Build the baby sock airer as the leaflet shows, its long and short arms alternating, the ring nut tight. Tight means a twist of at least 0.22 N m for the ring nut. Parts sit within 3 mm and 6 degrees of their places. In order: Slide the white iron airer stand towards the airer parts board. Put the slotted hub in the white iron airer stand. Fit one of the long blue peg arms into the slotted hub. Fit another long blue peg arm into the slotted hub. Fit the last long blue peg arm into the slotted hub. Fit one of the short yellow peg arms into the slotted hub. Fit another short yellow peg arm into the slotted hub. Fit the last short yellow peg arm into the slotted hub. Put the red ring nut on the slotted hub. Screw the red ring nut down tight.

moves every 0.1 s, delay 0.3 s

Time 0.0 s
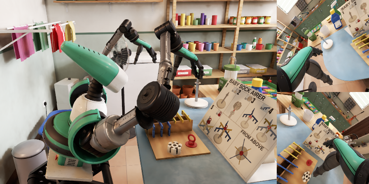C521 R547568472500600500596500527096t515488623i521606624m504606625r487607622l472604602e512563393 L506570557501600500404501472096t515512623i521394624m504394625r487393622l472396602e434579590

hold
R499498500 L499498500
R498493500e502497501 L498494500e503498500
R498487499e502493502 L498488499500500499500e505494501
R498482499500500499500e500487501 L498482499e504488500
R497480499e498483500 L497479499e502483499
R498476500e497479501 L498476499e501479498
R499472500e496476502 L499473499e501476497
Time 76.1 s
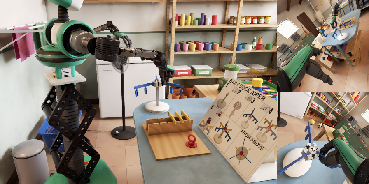C521 R536603560507599507554490584002t515538624i523554625m507555625r490543556l478542551e466539475 L466571691520597484425526561096t515512623i521394624m504394625r487393622l472396602e363556699

Rt501505499i500498499m500498499
R500499500t501500500i500500501m501500500
Rt500499500i500501500m500501500
R500499500t500498500i499501500m500502500
Rt500498500i500502500m500502500
R500499500t500498500i500503500m500503500
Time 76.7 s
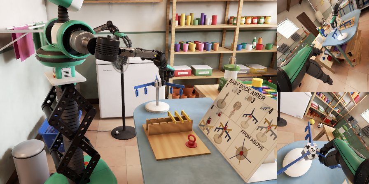C521 R536603560507600507554490584004t515537624i524555626m507556626r490543556l478542551e466539475 L466571691520597484425526561096t515512623i521394624m504394625r487393622l472396602e363556699

Rt500496500i500506500m500505500r500499504l500499503
Rt500497500
Rr500497504l501498506
R500494500r500499505l500499503
R500483499r500499505l500500503
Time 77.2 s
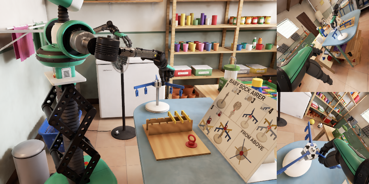C521 R536603560507600507554490584011t515533624i523558626m506560625r490542557l478542552e466539475 L466571691520597484425526561096t515512623i521394624m504394625r487393622l472396602e363556699

R505475488500506501500r500500504l500500502
R513476468501515501500
R520483450501523502500r500500501
R524491439502528502500r500500501l501500501e477497485
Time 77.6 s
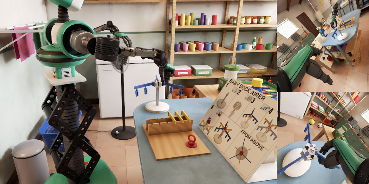C521 R537600560507599507554490584015t515532624i523562626m506562625r490540563l478540557e465539475 L466571691520597484425526561096t515512623i521394624m504394625r487393622l472396602e363556699

R526503436502530501500e481499488
R526517438502530501500e486501491
R524527443502527501500l500499501
R521537447501525501500
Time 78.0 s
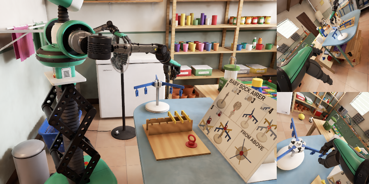C521 R543593542507600507575490565016t515532624i523562626m506562625r490540566l478540558e458537470 L466571691520597484425526561096t515512623i521394624m504394625r487393622l472396602e363556699

R517542456501521500500
R512544469500515499500
R507540483500508499500
R503532494
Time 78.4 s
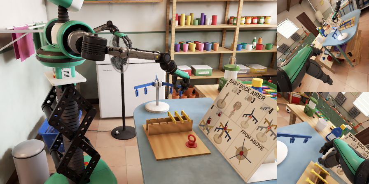C521 R553602518508599508594490531016t515532624i523562626m506562625r490540566l479539560e454537468 L466571691520597484425526561096t515512623i521394624m504394625r487393622l472396602e363556699

R501520499500501500500
R500509500
hold
hold
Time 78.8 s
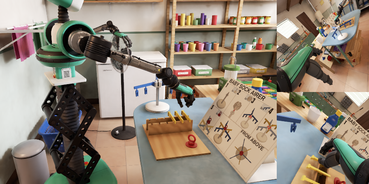C521 R557618509509599507598490518016t515532624i523562626m506562625r490540566l479539560e458538470 L466571691520597484425526561096t515512623i521394624m504394625r487393622l472396602e363556699

R499500501
R499500502 B500499500
R498500504 B500496500
R496500506 B500493500
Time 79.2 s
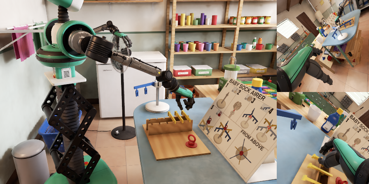C521 R557620509509599507598490517016t515532624i523562626m506562625r490540566l479539560e459539470 L466571691520597484425526561096t515512623i521394624m504394625r487393622l472396602e363556699

R495500507 B500490500
R494501508 B501489500
R493500511 B501487500
R492500513 B501485500
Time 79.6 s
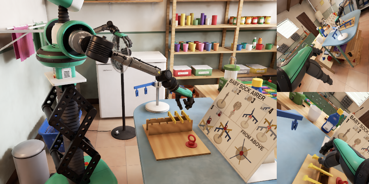C521 R556620510509599507598490517016t515532624i523562626m506562625r490540566l479539560e459539469 L467571689520597484425526561096t515512623i521394624m504394625r487393622l472396602e364556697

R491499514 B500484500
R491500512 B500484500
R491500511 B500485500
R491500512 B501485500
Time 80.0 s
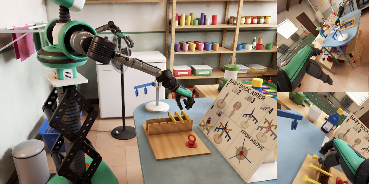C521 R557620510509599507598490517016t515532624i523562626m506562625r490540566l479539560e462538464 L470571685520597484425526561096t515512623i521394624m504394625r487393622l472396602e367556693

R492500512 B501487500
R494500510 B501488500
R496500508 B500491500
R496499505 B500494500
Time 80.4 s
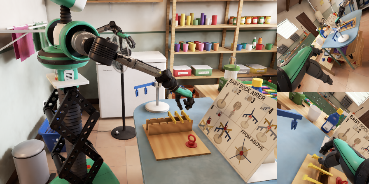C521 R556620509509599507598489517016t515532624i523562626m506562625r490540566l479539560e465538459 L473571679520597484425526561096t515512623i521394624m504394625r487393622l472396602e370556688

R497499503 B500497500
hold
hold
hold
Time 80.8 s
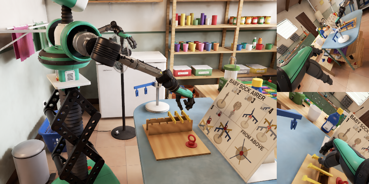C521 R557621509509599508598490517016t515532624i523562626m506562625r490540566l479539560e467538456 L475571676520597484425525561096t515512623i521394624m504394625r487393622l472396602e372556685

hold
hold
R500506499
R500512500500499500500
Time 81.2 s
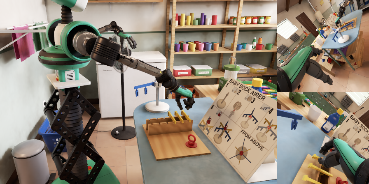C521 R557620510509599507598490517016t515532624i523562626m506562625r490540566l479539560e467538455 L475571677520597484425526561096t515512623i521394624m504394625r487393622l472396602e372556684

R500517500
R500516500
R501512498
R501506496
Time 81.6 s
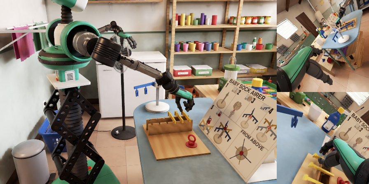C521 R557624509509599507598490518016t515532624i523562626m506562625r490540566l479539560e468539456 L475571676520597484425526561096t515512623i521394624m504394625r487393622l472396602e372556684

hold
hold
hold
hold
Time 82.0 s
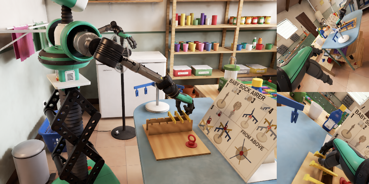C521 R557628508509599508598490518016t515532624i523562626m506562625r490540566l479539560e470540457 L475571676520597484425526561096t515512623i521394624m504394625r487393622l472396602e372556684

R500500498t500505500i501494500m500494500
hold
Rt500505500i500494500m500494500
Rt500505500i500493499m500493499
Rt500505500m500493499
Rt500502499i499497499m499498499
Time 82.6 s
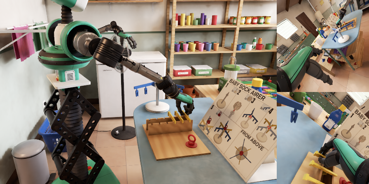C521 R557628508509599508598490518008t515535624i524558626m507559626r490540566l479539560e470540457 L475571677520597484425526561096t515512623i521394624m504394625r487393622l472396602e372556684

Rt501508497i498497498m499498498r500500498l500500499
Rt501513495i498494498m499496497r500500497l501500497
R500500499t502514495i498493497m499494497r500500497
Rt501511496m500495497r500500497l501501497
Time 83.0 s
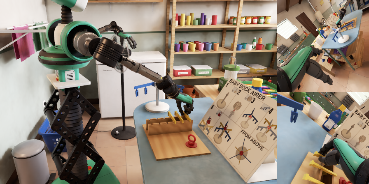C521 R557628508509599507598490518003t515536625i525554626m507555626r490540566l479539560e469540457 L475571677520597484425526561096t515512623i521394624m504394625r487393622l472396602e372556684

R500498499t501512496m500494497r500500497
R500489499r500500497l501500498
R500476500t501508498i499495499m499497499r500500497l500500498
R500460501t501508497l500500498
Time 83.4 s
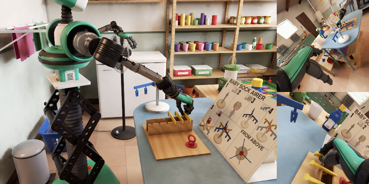C521 R557628508509599507598490518002t515538624i524554626m506555625r490540563l479539557e469540457 L475571677520597484425526561096t515512623i521394624m504394625r487393622l472396602e372556684

R499449503500497500500i499495498r500501497l500500498
R495446507500486500500t501509497m500496498l500501498
R491449514500474500500t502510497i499494498m500495498
R488461519500466500500t502512496i499494498r499501499l500501499
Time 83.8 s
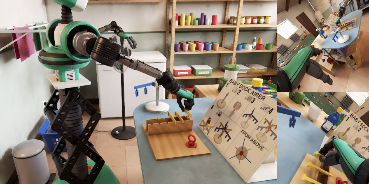C521 R557619508509599507598490518002t515538624i523554626m506555625r490540559l479540554e466538455 L475571676520597484425526561096t515512623i521394624m504394625r487393622l472396602e372556684

R487472521501461500500l500501499
R487480523501458501500r500501499
R486481525501456500500r500501499l500501499
R485482526501454500500r500502499
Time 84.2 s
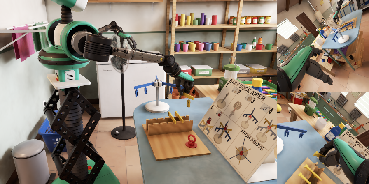C521 R554600512507599509588490546002t515538624i524554626m506555625r490541557l479541552e461534452 L475571676520597484425526561096t515512623i521394624m504394625r487393622l472396602e372556684

R485483526501453500500
R485484526501453501500
R485486526501454501500
R485488526501454501500
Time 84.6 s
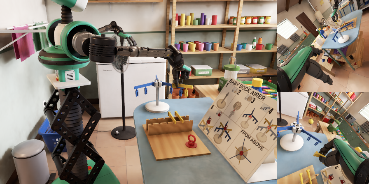C521 R548592522501599511547490588002t515538624i524554626m506555626r490542556l478542551e466536455 L475571676520597484425526561096t515512623i521394624m504394625r487393622l472396602e372556684

R484490526500454500500e538501534
R484492526500454500500
R484492526499454500500
R484496526499454501500
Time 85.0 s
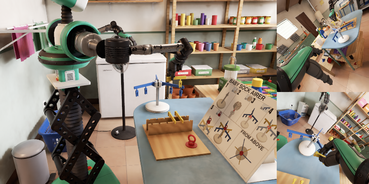C521 R541586532494599510485489598002t515538624i524554626m506555626r490543556l478542551e479539464 L475571676520597484425526561096t515512623i521394624m504394625r487393622l472396602e372556684

R484497527499454500500
R484499527499455500500
R484499526499455500500e520498546
R483500526499455500500e515486543
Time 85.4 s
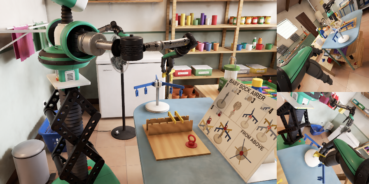C521 R535583542489599504429489569002t515538624i524554626m506555626r490543556l478542551e492539480 L475571676520597484425526561096t515512623i521394624m504394625r487393622l472396602e372556684

R483500526500456500500t502511497e512469543
R483500525500456500500t502512496i498493497e507460544 Le500501500
R484498524499456500500e502459545
R483501524499455500500e499468544
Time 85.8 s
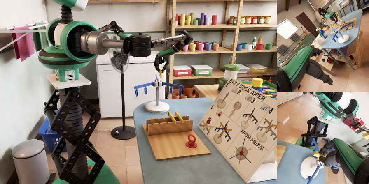C521 R528583553489599497401490513002t515538624i524554626m506555626r490543556l478542551e500537497 L475571676520597484425526561096t515512623i521394624m504394625r487393622l472396602e372556684

R483503524500455500500e497477539
R485511521500460500500e497488531
R488519517500469500500
R492524510500481500500
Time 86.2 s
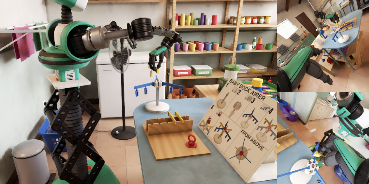C521 R522582563494599490413490453001t515538624i523554625m506555626r490543556l478542551e502522515 L475571677520597484425526561096t515512623i521394624m504394625r487393622l472396602e372556684

R496524504t502510497i499494498
R499516501501498500500t502508497i499495498m500496498
R500507500
R500501500
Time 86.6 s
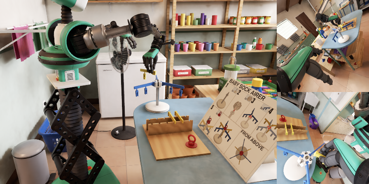C521 R517589570498599488442489419001t515538624i523554625m506555626r490543556l478542551e501521525 L475571677520597484425526561096t515512623i521394624m504394625r487393622l472396602e372556684

hold
hold
R500501500
R501504502
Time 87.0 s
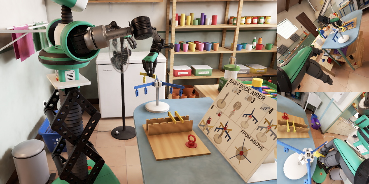C521 R517594570499599489444490418002t515537624i523554625m507555625r490543556l478542551e502523526 L475571676520597484425526561096t515512623i521394624m504394625r487393622l472396602e372556684

R502505502500500501500
R501505502
R500504501
hold
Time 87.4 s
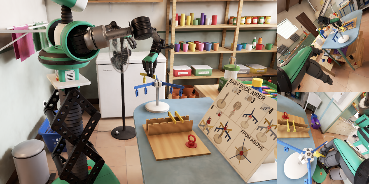C521 R517595570498599489444490418002t515537624i523554625m507555625r490543556l478542551e502523526 L475571676520597484425526561096t515512623i521394624m504394625r487393622l472396602e372556684

hold
R500500499
R500502499
R500505499
R500506499
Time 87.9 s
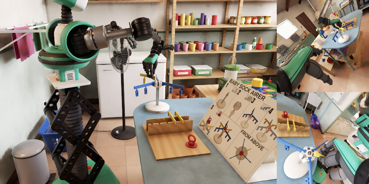C521 R517596571498599489444489418002t515537624i523554625m507555625r490543556l478542551e502524527 L475571676520597484425526561096t515512623i521394624m504394625r487393622l472396602e372556684

R500506500e499499501
hold
hold
hold
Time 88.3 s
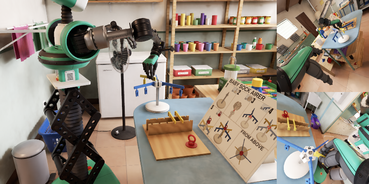C521 R517598571498599489444489418002t515537624i523554625m507555625r490543556l478542551e502525527 L475571676520597484425526561096t515512623i521394624m504394625r487393622l472396602e372556684

hold
R499506500
R499511500
R499513500500498500500
R499511499
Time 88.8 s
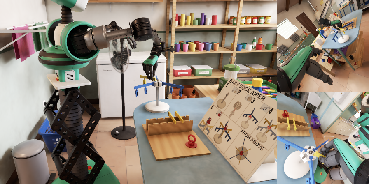C521 R517599571498599489444489418002t515537624i523554625m507555625r490543556l478542551e502525528 L475571676520597484425526561096t515512623i521394624m504394625r487393622l472396602e372557684

R498507499500498500500
R499502500
hold
Rt502511497m499496498
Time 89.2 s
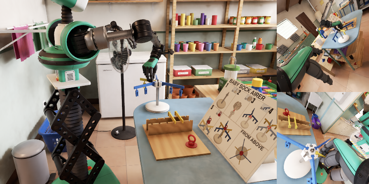C521 R517603571498599489446489417002t515537624i523554625m507555625r490543556l478542551e502527528 L475571677520597484425526561096t515512623i521394624m504394625r487393622l472396602e372557684

Rt501509498i499496499
R500499500t500503499i500499499m500499499
Rt500499500i500500499m501500500
Rt500498500i500501500m500501500
Rt500498500i500502500m500502500
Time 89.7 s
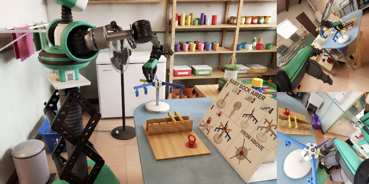C521 R517604571498599489446489416002t515538624i524554625m506555625r490543556l478542551e502527528 L475571676520597484425526561096t515512623i521394624m504394625r487393622l472396602e372557684

Rt500498500i500502500m500503500
Rt500495500i500506500m500506500r500499501l500499501
Rt500496500r500499502
Rt500498500i500504500r500498506l501498505
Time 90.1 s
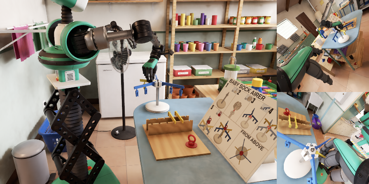C521 R517604571498599489446489416006t515535624i524556625m507557626r490543556l478542551e502527528 L475571676520597484425526561096t515512623i521394624m504394625r487393622l472396602e372557684

R500497499i500502500r500499504l501499504
R500488499500501500500r500499506l501499506
R501480498500504499500r500499505
R504478491500517500500r500499503l500499503e500492485
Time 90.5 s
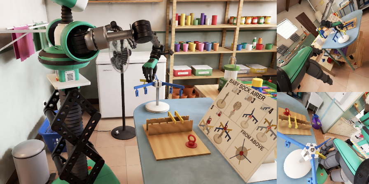C521 R517604571498599489446489416015t515531624i524561625m507562626r490542558l478540553e502527528 L475571677520597484425526561096t515512623i521394624m504394625r487393622l472396602e372557684

R509482483500531500500r500500502e501495478
R513488477500540500500l500500501e501499470
R513494475500544500500e500502465
R513496474500545500500
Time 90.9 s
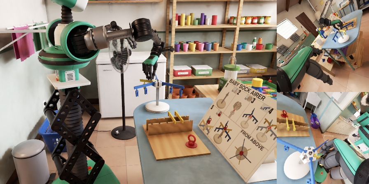C521 R517597569498599489439490422016t515531624i524562625m507563626r490540565l479539559e502525525 L475571677520597484425526561096t515512623i521394624m504394625r487393622l472396602e372557684

R513496474500544500500
R512495475500544500500
R512496475500544500500
R512497475500544500500
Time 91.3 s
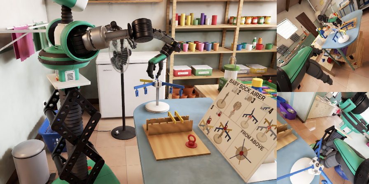C521 R522594560492599492405490470016t515531624i524562625m507563626r490540566l479539560e502525512 L475571676520597484425526561096t515512623i521394624m504394625r487393622l472396602e372557684

R512497475500544500500e482513450
R511499474500544501500
R512501474500544501500
R512502475500544500500
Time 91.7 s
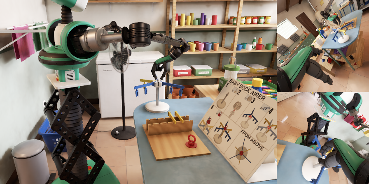C521 R527592550489599498406490531016t515531624i524562625m507563626r490540566l479539560e498528493 L475571677520597484425526561096t515512623i521394624m504394625r487393622l472396602e372556684

R511504475500544500500
R511507475500544500500
R511508475500545500500
R511511475500545500500
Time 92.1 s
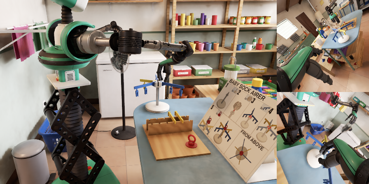C521 R532593540490599505442490581016t515531624i524562625m507563626r490540566l479539560e488533473 L475571676520597484425526561096t515512623i521394624m504394625r487393622l472396602e372557684

R510513475500544500500
R511516476499544500500
R511518476499544500500e465511483
R511519476499544500500e470508487
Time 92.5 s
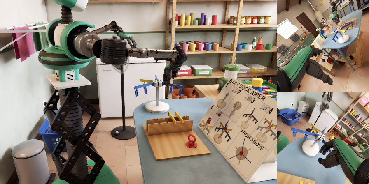C521 R537596530495599510501490599016t515531624i524562625m507563626r490540566l479539560e472540458 L475571676520597484425526561096t515512623i521394624m504394625r487393622l472396602e372557684

R511519476499544499500e475503490
R510520477499542500500e484499494
R510520479499540500500e490499496
R509524481499537500500
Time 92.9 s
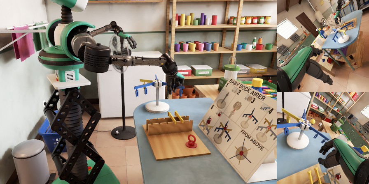C521 R542603519501599511559490580016t515531624i524562625m507563626r490540566l479539560e458544451 L475571676520597484425526561096t515512623i521394624m504394625r487393622l472396602e372557684

R509530483499533499500
R506530489499522499500
R503525494
R501516498
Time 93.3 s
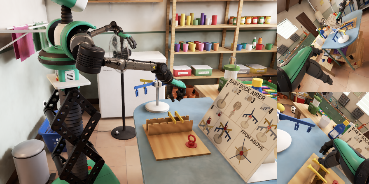C521 R546611511507599509593490536016t515531624i524562625m507563626r490540566l479539560e454544449 L475571676520597484425526561096t515512623i521394624m504394625r487393622l472396602e372557684

hold
hold
hold
R499506499
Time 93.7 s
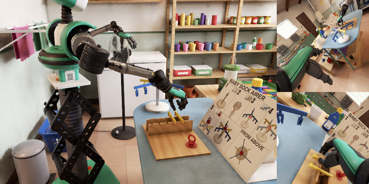C521 R548621508509599508598490517016t515531624i524562625m507563626r490540566l479539560e457544451 L475571676520597484425526561096t515512623i521394624m504394625r487393622l472396602e372556684

R499512499
R500515499
R500514500
R500510497e506496502
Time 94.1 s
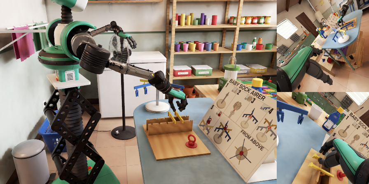C521 R547623507509599507598490518016t515531624i524562625m507563626r490540566l479539560e457544451 L475571676520597484425526561096t515512623i521394624m504394625r487393622l472396602e372556684

R501505496
R501501497
hold
hold
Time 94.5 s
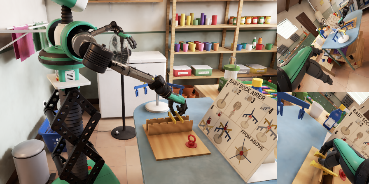C521 R547628507509599507598490518016t515531624i524562625m507563626r490540566l479539560e460543452 L475571676520597484425526561096t515512623i521394624m504394625r487393622l472396602e372556684

R500500499t500505500i500496500m500494500
R500500498
Ri500495500m499494499
Rt500504500i500495500m499494499
R500500499t500504500i500495500m500494499
